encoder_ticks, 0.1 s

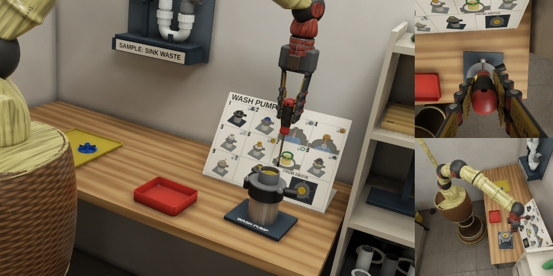R joints 46 36 20 59 0 65 139, 542 -531 316, -1 0 -100, -9 -100 0, 30. Torso joints 309. Base. Camera -635 -738 666, 88 32 -36, 38 -92 11
2572,2459,2272,2717,2047,2793,3633,30,309,0,0,2048

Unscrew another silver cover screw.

2572,2463,2281,2722,2047,2774,3633,21,309,0,0,2048
